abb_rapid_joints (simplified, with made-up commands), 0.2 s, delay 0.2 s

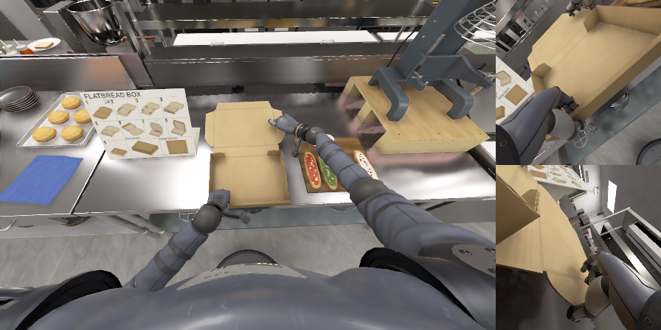R joints 39 24 -36 50 116 -28 -114, 730 -194 65, 67 13 -74, 37 80 48, 31, tips 15 15 107, 16 78 107, 6 44 74, -10 41 66, -22 39 60. L joints -8 19 -43 122 -14 -74 39, 354 65 18, 0 0 -100, -99 15 0, 3, tips 14 -37 124, 19 -56 124, 3 -55 123, -12 -54 120, -27 -56 110. Torso joints 868. Base. Head -4 57. Camera 120 -6 676, 54 -4 -84, -7 -100 0
T_ROB_R: MoveAbsJ [38.6,23.8,-36.4,50.1,115.9,-27.9,-114.1], v10, fine, tool0;
T_ROB_R: g_MoveTo 30.9;
T_ROB_R: Set_thumb [15.3,15.1,107.4];
T_ROB_R: Set_index [16.2,78.3,107.4];
T_ROB_R: Set_middle [6.3,43.6,74.3];
T_ROB_R: Set_ring [-10.0,40.6,66.3];
T_ROB_R: Set_little [-21.6,38.9,59.6];
T_ROB_L: MoveAbsJ [-7.7,19.0,-42.7,121.7,-14.2,-73.5,39.4], v10, fine, tool0;
T_ROB_L: g_MoveTo 3.3;
T_ROB_L: Set_thumb [14.4,-37.4,123.7];
T_ROB_L: Set_index [19.5,-56.5,124.0];
T_ROB_L: Set_middle [3.1,-55.0,123.4];
T_ROB_L: Set_ring [-12.4,-53.6,120.1];
T_ROB_L: Set_little [-27.2,-56.5,109.5];
Set_torso [867.8];
Set_base [0.0,0.0,0.0];
Set_head [-4.1,57.0];

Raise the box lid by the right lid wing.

T_ROB_R: MoveAbsJ [36.8,20.4,-26.4,46.2,119.8,-30.6,-130.0], v200, fine, tool0;
T_ROB_R: g_MoveTo 29.6;
T_ROB_R: Set_thumb [15.8,16.3,106.6];
T_ROB_R: Set_index [16.0,78.3,107.2];
T_ROB_R: Set_middle [6.3,44.3,74.3];
T_ROB_R: Set_ring [-10.1,40.9,66.4];
T_ROB_R: Set_little [-20.9,38.9,59.8];
T_ROB_L: MoveAbsJ [-4.0,15.4,-42.8,118.0,-14.0,-74.7,38.6], v80, fine, tool0;
T_ROB_L: g_MoveTo 0.0;
T_ROB_L: Set_thumb [16.3,-71.6,105.7];
T_ROB_L: Set_index [19.8,-35.7,113.4];
T_ROB_L: Set_middle [4.6,-47.2,119.1];
T_ROB_L: Set_ring [-12.0,-53.3,119.8];
T_ROB_L: Set_little [-27.3,-56.3,109.5];
